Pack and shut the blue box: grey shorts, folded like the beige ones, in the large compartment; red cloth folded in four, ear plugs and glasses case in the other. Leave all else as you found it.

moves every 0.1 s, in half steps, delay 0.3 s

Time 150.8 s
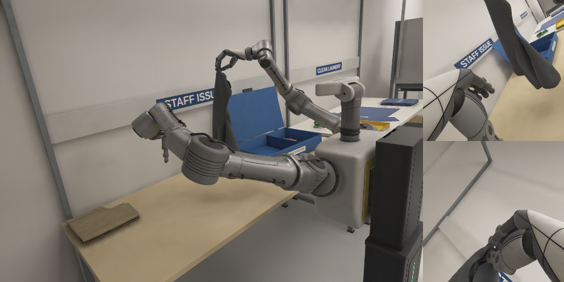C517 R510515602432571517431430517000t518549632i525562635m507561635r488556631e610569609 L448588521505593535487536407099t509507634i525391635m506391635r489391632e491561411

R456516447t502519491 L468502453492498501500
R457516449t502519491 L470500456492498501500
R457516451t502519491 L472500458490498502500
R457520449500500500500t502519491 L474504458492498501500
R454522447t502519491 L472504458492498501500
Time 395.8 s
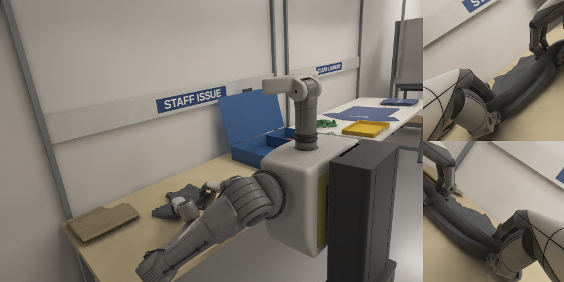C517 R473682580458586528428449548005t518546631i524566634m506567635r489566632e600652562 L442682552478586545538550422003t518453630i524435634m507434635r488436632e442653423

Rt501520491m500491497 Lt501482492
Rt501520491 Lt501481491i498517494m500509496r500502499
R500502500t502520491i498484494r500497500 Lt502480491m500510496
Rt502521490i498483494m499491496r500496500 Lt502480491
Rt502521490 Lt502479490r500502500
Rt502521490r500497499 Lt502479490i498517493
Rt502521490 Lt502479490m499510496
Rt502522490r500497499 Lt502479490
R500500500t502522490m500491496 L498498500t502479490
R500494500t502522490 L498492500t502479490i497517493
R498486502498500498500t502522490 L498484500498500498500t502479490
R496476503497500496500t502522490m500490496 L498476502496500499500t502479490
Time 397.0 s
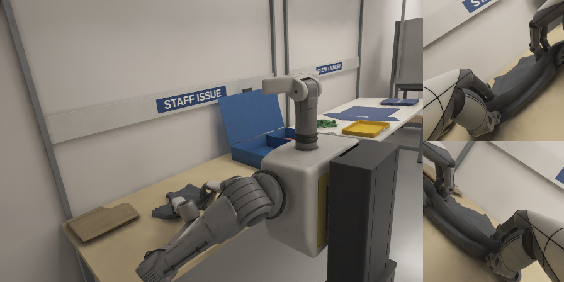C517 R473682580458586528428449548004t518545631i525565635m506566635r489563632e600652562 L442682552478586546538551423002t518454631i525436635m506435636r488440632e442653423

R498468502497500494500t502522490 L498470502496500499500t502479490
R500466500497500494500t502522490 L498466502496500499500t502479490
R498466500497500496500t502522490i497483494r500497499 L498466500493498497500t502479490r500501500e480468516
R498468500497500496500t502523490 L498468500t502479490e480468516
R498470502497500496500t502523489 L498470502496500499500t502479490
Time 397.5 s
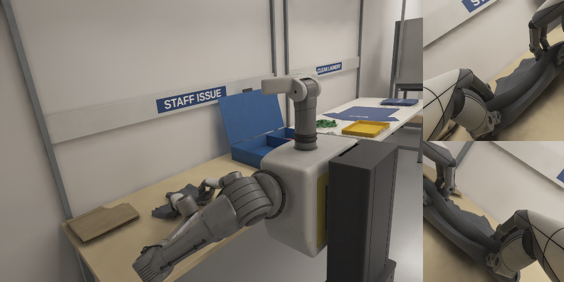C517 R472677581460588526427452549004t518545632i525565635m507566635r489563632e599649564 L441678553479588543539548421002t518453631i525436635m506435635r488440632e440650425

R500476500499500496500t502523489i498483493m499490496r500496499 L500476502496502499500t502479490
R500482500499500496500t502523489 L500484498t502479490
Rt502523489 Lt502479490
Rt502524489 L502496498t502479490
Rt502524489 Lt502479490
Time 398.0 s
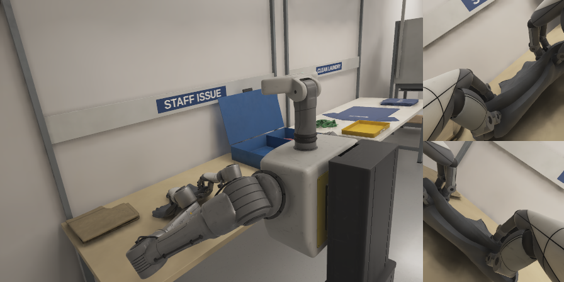C517 R472671581463590525425456550004t518545632i525564635m507565635r489562632e597643568 L441671553481590540539544419002t518454631i525436635m506436635r488441632e435643428

Rt502524489 Lt502479490
R502496500t502524489 L502496500t502479490
R500486500t502524489 L500486502t502479490
R498472502500500498500t502524489i498482493e490478512 L496472503498498498500t502479490
R497454505497500496500t502524489e485462521 L493454505496498499500t502479490
R495440505497500496500t502524489e482454523 L493440507496500499500t502479490
R495432505497500496500t502524489e482452523 L495434507495500497500t502479490
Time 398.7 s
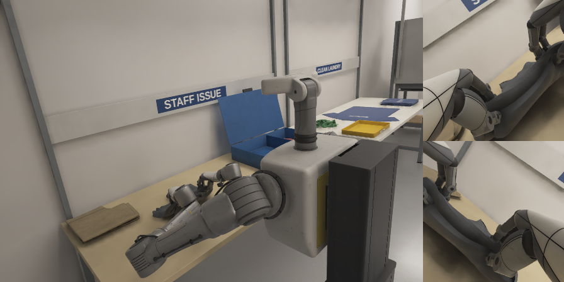C517 R472670582464590524425457550004t518545632i525564635m507565635r489562632e597642569 L441670553481590539539544419002t518454631i525436635m506436635r488441632e435642428

R496430503497500494500t502524489e481450521 L496430503493500497500t502479490
R500430500497500494500t502525489e483452519 L498428500t502479490
R502428498497500494500t502525489e485448519 L500428500496500499500t502479490
R501426496497500494500t502525489e485446519 L502428498493500497500t502479490
R503422495497500494500t503525488m499489496r500496499e483444517 L503424495493500497500t502478490
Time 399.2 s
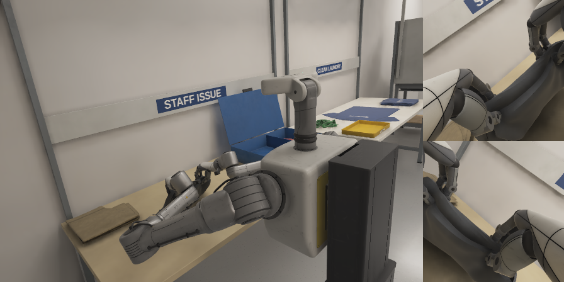C517 R470657583467592522424460551004t518544632i526563635m507565635r489562633e593630575 L439657555483592536541540418002t518454631i525436635m506436635r488441632e430631432

R507424493497500494500t503525488e487442517 L507424493493500497500t502478490
R510426490497500494500t503525488e490446514 L508424488493500497500t502478490
R512430486497500494500t503525488 L512430486493500497500t502478490m500510496r500501499
R513438483497500494500t503526488i496482493 L515438483493500497500t502478490
R520444476497500494500t503526488 L521446478t502478489i497518493
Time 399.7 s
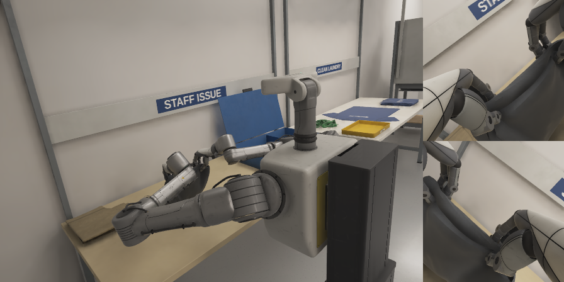C517 R471636582472594519422466552004t518544633i526564635m506565636r488561633e590616580 L439637555485594531542534416002t518453631i525436635m506436636r488441632e426618436

R525448469497500496500t503526488 L525450471496500499500t502478489r500501500
R530454464497500496500t503526488m500489495r500497499 L532456464t502478489
R534462460t503526487 L534462460496500499500t502478489m499510495e493472493
R534472460t503526487 L532472460t502477489e495478493
R530482464497500496500t503526487 L530480464t502477489e497486494
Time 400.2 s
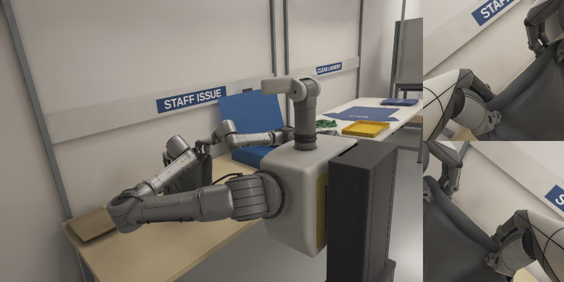C517 R475621577475596516421470553004t518544633i524564636m506564636r488560632e590606582 L444621550487596527542529414002t518454632i524436635m507436636r488441631e424607437

R530486464t503526487 L531486466498500498500t502477489e497490494
R530488464t503526488 L530488464t502477489
R530490462500500498500t503526488 L532490462t502477489
R530490464t503526487i498481492 L532492464498500500500t502477489
R527494469t503526487 L527494469t502477489
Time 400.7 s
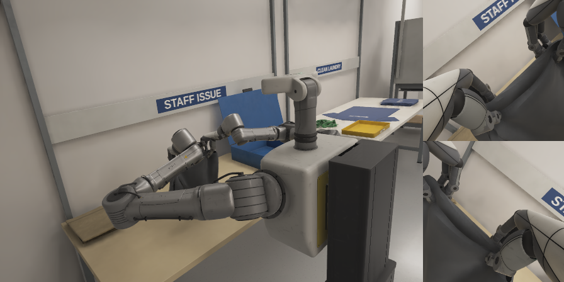C517 R483615569477596515420473553004t518544633i524564636m506564636r488560632e593601583 L451615541488596525543528414002t518454632i524436635m506436636r488442631e422602435

R521496478500500498500t503526487e504490501 L521496478t502477489
R512498488t503526487 L512498488498500498500t502477489
Rt503526487 Lt502477489
Rt503526487 Lt502477489
Rt503526487 Lt502477489
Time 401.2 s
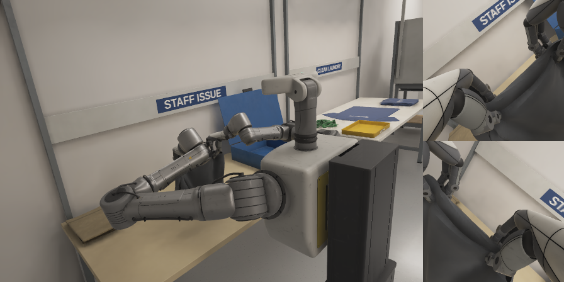C517 R491613560478596515420473554004t518544633i525564636m506564636r488560632e595600583 L459613532488596524543527414002t518454632i524436635m506436636r488442631e422601433

Rt503526488 Lt502477489
Rt503526488 Lt502477489
R501496496t503526487 Lt502477489
Rt503526487 Lt502477489
Rt503526487 Lt502477489
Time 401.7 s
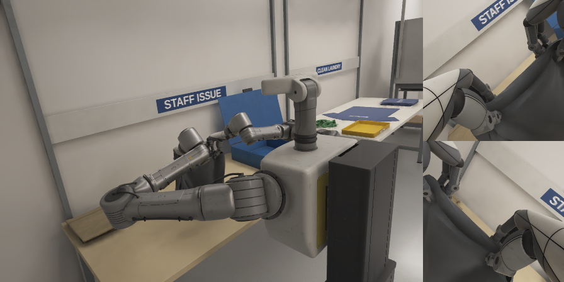C517 R491614560478597515420474554004t518544633i525564636m506564636r488560632e595599583 L460614532489597523543526413002t518454632i524436635m506436636r488442631e422601434

Rt503526487 Lt502477489
Rt503526487 Lt502477489
Rt503526488 Lt502477489
Rt503526488 Lt502477489
Rt503526487 Lt502477489
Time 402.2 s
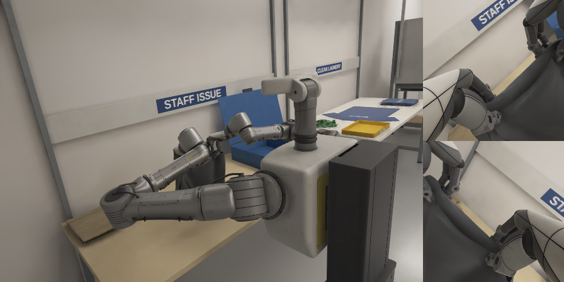C517 R491613559479597515420474554004t518544633i525564636m506564636r488560632e594599583 L460614532489597523543526413002t518454632i524436635m506436636r488442631e422601434

Rt503526487 Lt502477489
Rt503526487 Lt502477489
Rt503526488 Lt502477489
Rt503526488 Lt502477489
Rt503526487 Lt502477489
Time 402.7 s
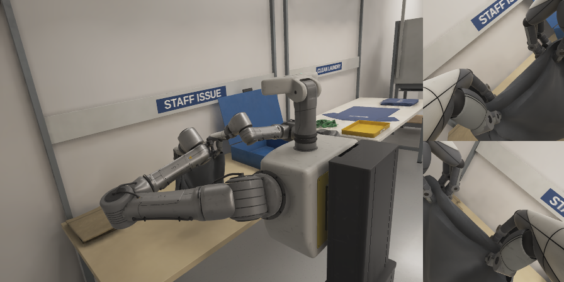C517 R491613559479597515420474554004t518544633i525564636m506564636r488560632e594599583 L460614532489597523543526413002t518454632i524436635m506436636r488442631e422601434

Rt503526487 Lt502477489 B500498500
Rt503526487 Lt502477489 B500493499
Rt503526488 L502498498t502477489 B501487499
R506498501t503526488 Lt502477489 B502480499
Rt503526487 Lt502477489 B502474498
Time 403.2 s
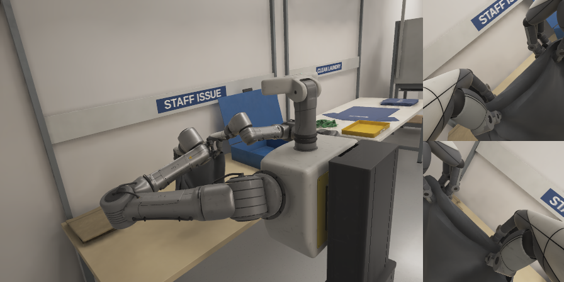C517 R491613559479597515420474554004t518544633i525564636m506564636r488560632e595599583 L460614532489597523543526413002t518454632i524436635m506436636r488442631e422601434

Rt503526487 Lt502477489 B502468497
Rt503526487 Lt502477489 B502462497
Rt503526487 Lt502477489 B503456497
Rt503526488 Lt502477489 B503451497
Rt503526488 Lt502477489 B503446496
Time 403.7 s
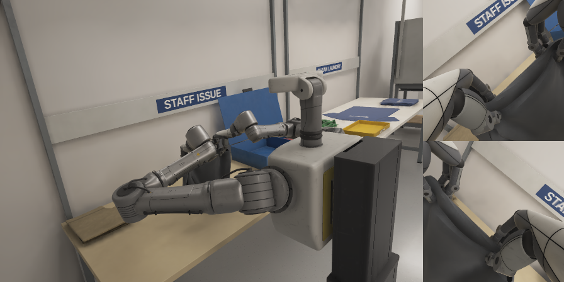C517 R500614568479597515420474554004t518544633i525564636m506564636r488560632e604599591 L468614541489597523542526413002t518454632i524436635m506436636r488442631e430601443

Rt503526487 Lt502477489 B504442496
Rt503526487 Lt502477489 B504438495
Rt503526487 Lt502477489 B504434495
Rt503526487 Lt502477489 B504431495
Rt503526488 Lt502477489 B505429495
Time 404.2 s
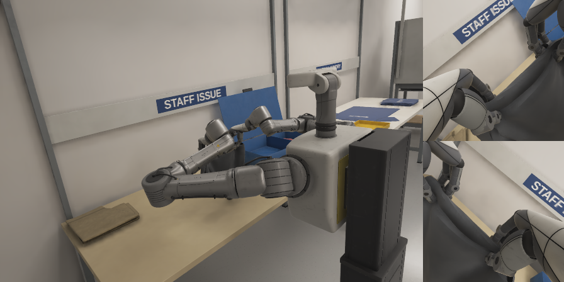C517 R518613585479597515421474555004t518544633i525564636m506564636r488560632e625599610 L486614558490597524541526413002t518454632i524436635m506436636r488442631e449601463

Rt503526488 Lt502477489 B505428495
Rt503526487 Lt502477489 B505426495
Rt503526487 Lt502477489 B505425494
Rt503526487 Lt502477489 B505424494
Rt503526488 Lt502477489 B505425494
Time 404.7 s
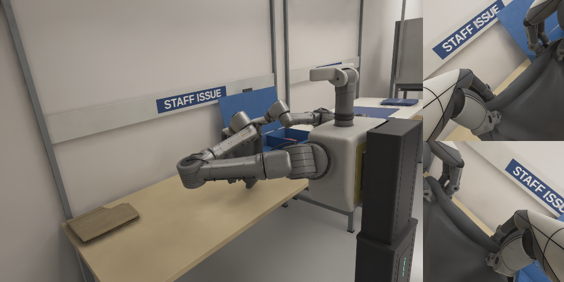C517 R549613615479597515422474557004t518544633i525564636m506564636r488560632e654599635 L517614588490597524540526412002t518454632i524436635m506436636r488442631e475601492

Rt503526488 Lt502477489 B505426495
Rt503526487 Lt502477489 B504428495
Rt503526487 Lt502477489 B504430495
Rt503526487 Lt502477489 B504432495
Rt503526487 Lt502477489 B504436495
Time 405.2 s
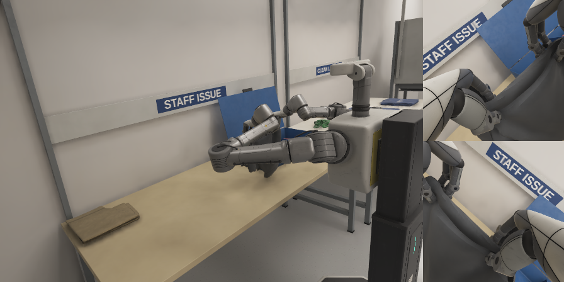C517 R582613644479597516423474558004t518544633i525564636m506564636r488560632e686599661 L549614618490597524538526411002t518454632i524436635m506436636r488442631e505601522

Rt503526488 Lt502477489 B504439496
Rt503526488 Lt502477489 B504443496
Rt503526488 Lt502477489 B504448496
Rt503526487 Lt502477489 B503453496
Rt503526487 Lt502477489 B503458497
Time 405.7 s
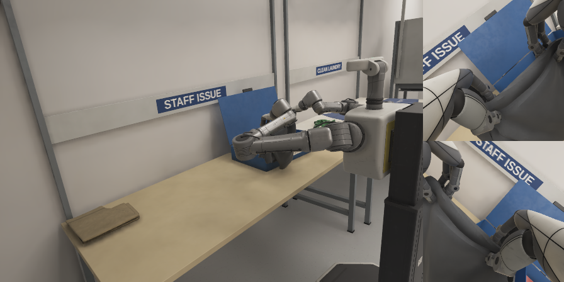C517 R608613666480597516424474559004t518544633i525564636m506564636r488560632e715599684 L575614641491597524536526410002t518454632i524436635m506436636r488442631e531601548

Rt503526487 Lt502477489 B502464498
Rt503526488 Lt502477489 B502470498
Rt503526488 Lt502477489 B502476498
Rt503526488 Lt502477489 B502482498
Rt503526487 Lt502477489 B501488499
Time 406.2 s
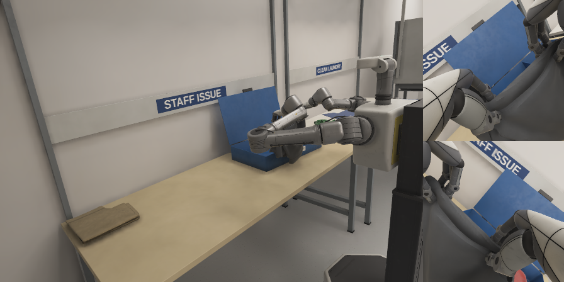C517 R629613684480597516425474560004t518544633i525564636m506564636r488560632e735599700 L595614659491597524535526410002t518454632i524436635m506436636r488442631e550601566

Rt503526487 Lt502477489
Rt503526487 Lt502477489
Rt503526488 L499496494t502477489
Rt503526488 Lt502477489
Rt503526488 Lt502477489
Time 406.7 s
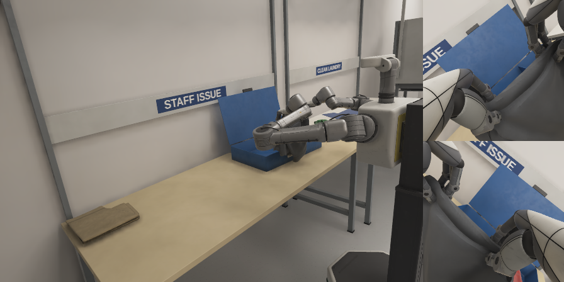C517 R637614691480597516425474561004t518544633i525563636m506564636r488560632e742599705 L604614667491597524535526410002t518454632i524436635m506436636r488442631e556601572

Rt503526487 Lt502477489
Rt503526487 Lt502477489
Rt503526487 Lt502477489
Rt503526488 Lt502477489
Rt503526488 Lt502477489
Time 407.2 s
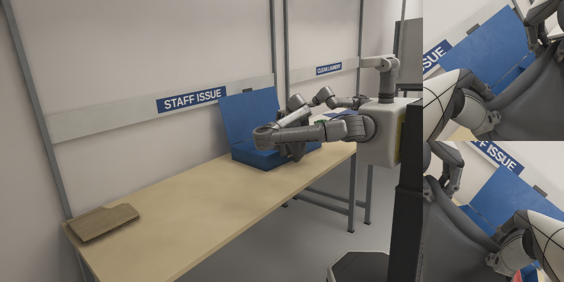C517 R637613691480597516425474561004t518544633i525563636m506564636r488560632e742599705 L603613666491597524535526410002t518454632i524436635m506436636r488442631e556601572

Rt503526488 Lt502477489
R502498498t503526487 Lt502477489
Rt503526487 Lt502477489
Rt503526487 Lt502477489
Rt503526488 Lt502477489
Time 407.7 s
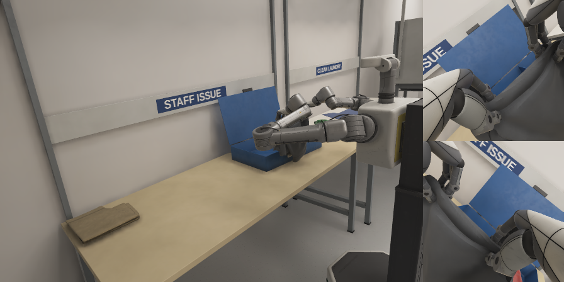C517 R637613691480597516425474561004t518544633i525563636m506564636r488560632e742599705 L603613666491597524535526410002t518454632i524436635m506436636r488442631e556601572

Rt503526488 Lt502477489
Rt503526488 Lt502477489
Rt503526487 Lt502477489
Rt503526487 Lt502477489
Rt503526487 Lt502477489
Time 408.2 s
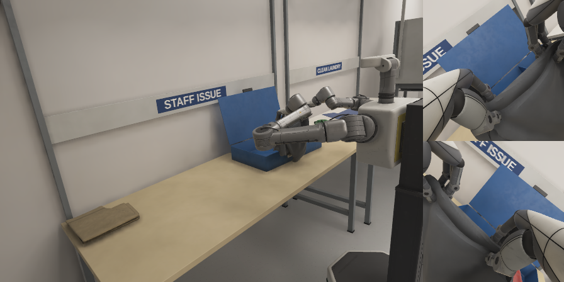C517 R637614691480597516425474561004t518544633i525564636m506564636r488560632e742599705 L603614666491597524535526410002t518454632i524436635m506436636r488442631e556601572

Rt503526488 Lt502477489
Rt503526488 Lt502477489
Rt503526488 L502498498t502477489
R498502502t503526487 L498504500t502477489
R495512507t503526487 L495512507t502477489
R488524514500500498500t503526487 L488524514498500500500t502477489
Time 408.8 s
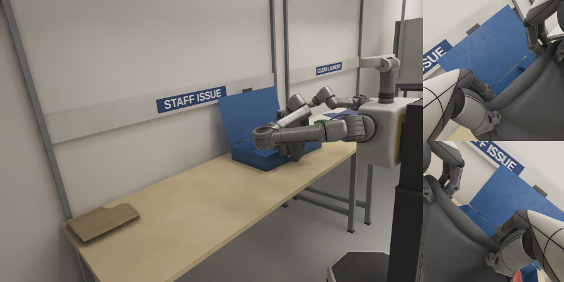C517 R637614691480597516425474561004t518544633i525564636m506564636r488560632e742599705 L603614666491597524535526410002t518454632i524436635m506436636r488442631e556601572

R483534521498500498500t503526488 L483534521t502477489
R482540525498500498500t503526488 L482540525496500499500t502477489
R482540525498500498500t503526488 L480540526t502477489
R480538528499500496500t503526487 L480538526498500500500t502477489
R478538528497500496500t503527487 L480538528498500498500t502477489
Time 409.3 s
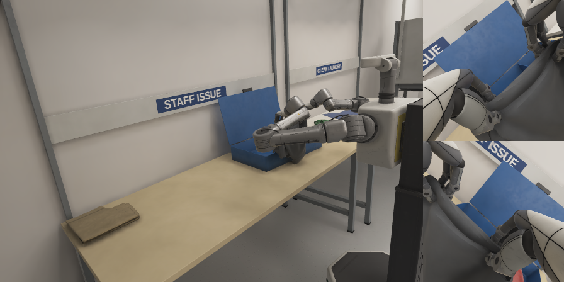C517 R635617693481597516425475561004t518544633i525563636m506564636r488560632e742603705 L601617669491597523535525410002t518454632i524436635m506436636r488442631e557604572

R478536528498500498500t503527487 L479538530496500499500t502477489
R479536530498500498500t503526488 L477536530t502477489
R479536530497500496500t503526487 L477534530498500498500t502477489
R477534530t503526487 L479534530498500498500t502477489
R479536532500500498500t503527488 L479536530496500499500t502477489
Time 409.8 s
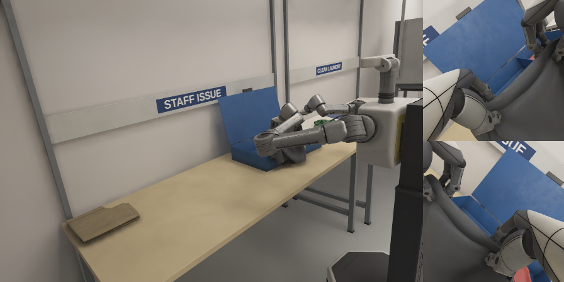C517 R629630702484598513424479562004t518544633i525563636m506564636r488560632e739608704 L595630677493598519535520409002t518454632i524436635m506436636r488442631e558610574

R479536530497500496500t503527488e483510497 L479538530496500499500t502477489e509508515
R481538530497500496500t503527488e481508497 L479538530496500499500t502477489
R480538528497500496500t503527487r500497499 L480538526496500499500t502477489
R480542526497500496500t503527487 L480540526496500499500t502477489
R482540525497502496500t503527487 L482540525496500499500t502477489
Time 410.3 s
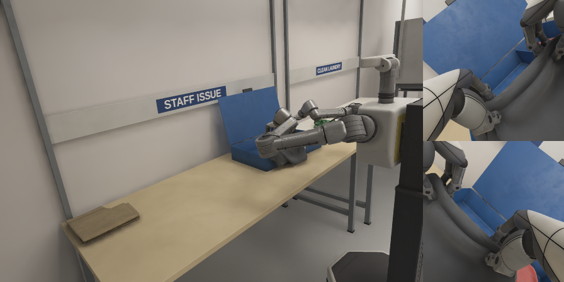C517 R623639709487599511423483562004t518544633i525563636m506564636r488560632e735612703 L590639685494599515535516408002t518454632i524436635m506436636r488442631e560613577

R482542525497502496500t503527487 L482542525496498499500t502477489i498518493
R482542523497500496500t503527487 L482544523496498499500t502477489
R484544523497500496500t503527487 L484544523496500499500t502477489
R484544523497500496500t503527487 L482542523496500499500t502477489m500510496r500501500
R484544525497500496500t503527487 L484542523496500499500t502477489
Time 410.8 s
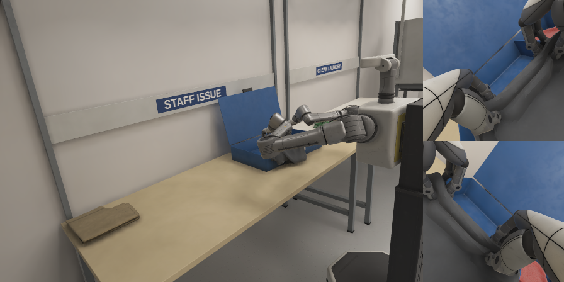C517 R618650717492599507423489563004t518544633i525564636m506564636r488560633e730616701 L584650692496599510535511407002t518454632i524436635m506436636r488442631e564617581

R482542523497500496500t503527487 L484544523496500499500t502477489
R485538521t503527487 L487540518498500498500t502477489i498518493m500510495
R490528514500500498500t503527487 L488528514t502476489
R495516507t503527487e485500496 L493514507500500500500t502476489i497518493
Rt503527487 Lt502476489r500501500
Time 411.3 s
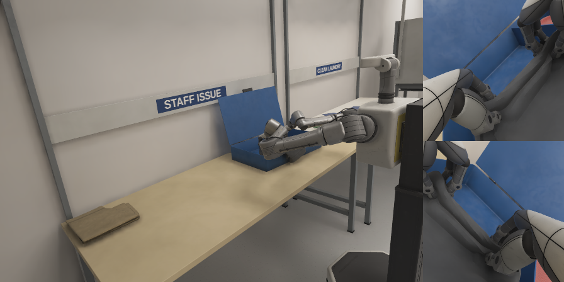C517 R612664724496600503422495563004t518544633i525564636m506564636r488560633e723620699 L579664700498600504536505407001t518454632i524437635m506437636r488443631e568620587

Rt503527487 L502498498t502476488m499511495
Rt503527487 Lt502476488i498519492
Rt503527487 Lt502476488
Rt503527487 Lt502476488
Rt503527487 Lt502475488
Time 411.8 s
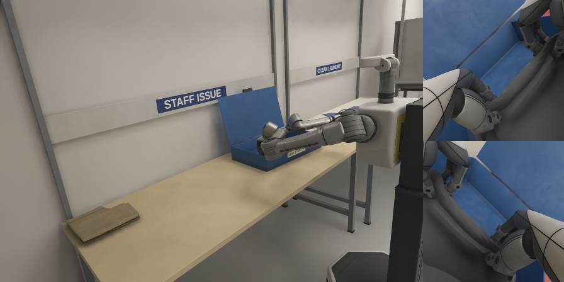C517 R611668726497600503422496563004t518544633i525563636m506564636r488560633e721620699 L577668702499600503536504407001t518454632i524437636m507437636r488443632e569622588

Rt503527487 Lt502475488i495518493
Rt503527487 Lt503475488
Rt503527487 Lt503475488
Rt503527487 Lt503475488i497519492m500511495r500501500
Rt503527487 Lt503475488
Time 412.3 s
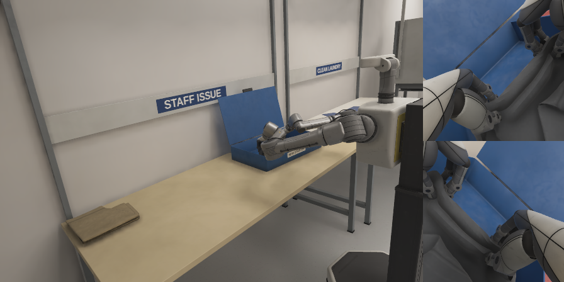C517 R611668726497600503422496563004t518544633i525563636m506564636r488560633e721620699 L577668702499600504536504407001t518454632i527438635m506436636r488443632e569622588

Rt503527487 Lt503475488
Rt503527487 Lt503475488
Rt503527487 Lt503475488
Rt503527487 Lt503475488
Rt503527487 Lt503475488
Rt503527487 Lt503475488
R502494498t503527487 L502494498t503475488
R500484500t503527487 L500482500t503475488
R500468500500500502500t503527487 L500468500t503475488e497480509
R500452500t503527487 L500454500502500502500t503475488e493472507
R500442500502500502500t503527487 L500444498t503475488
R500436500t503527487 L500438498502500502500t503474488
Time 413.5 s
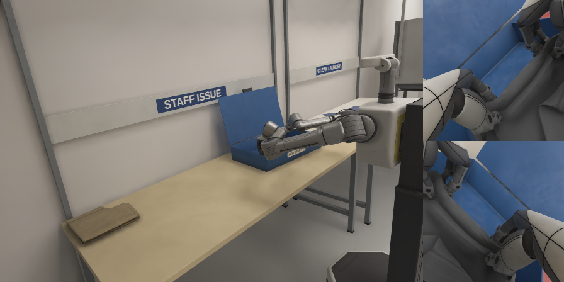C517 R610666727497600503422496563004t518544633i525563636m506564636r488560632e721620699 L577666702499600504536504407001t518455633i525437636m506437636r488444632e569621588

R502438500502500502500t503527487 L500438498502500502500t503474488
R502438500t503527487 L500438498502500502500t503474488
R502438498500500502500t503527487 L502438498t503474488
R501438496t503527487 L502438498t503474488
R503438495t503527487e495464505 L503438495t503474488
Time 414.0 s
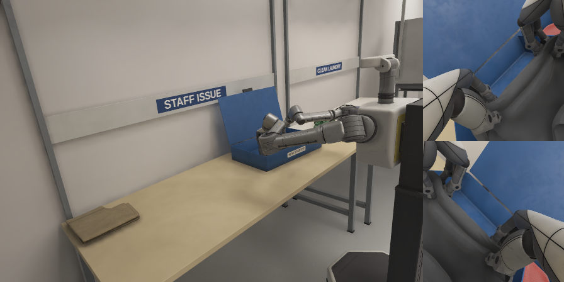C517 R610653727495600504422494563004t518544633i525563636m506564636r488560632e721613701 L577653702497600506536506407001t518454633i525437636m506437636r488444632e567614589

R505438495t503527487e493462505 L505438493t503474488m500512495r500501500
R505438493t503527487e497462505 L505438493t503474487i497520492
R507440491t503527487e494470503 L505440491500500500500t503474487
R507442491t503527487e494468503 L507442493t503474487
R505452493t503527487e494474501 L507452493t503473487r500501499
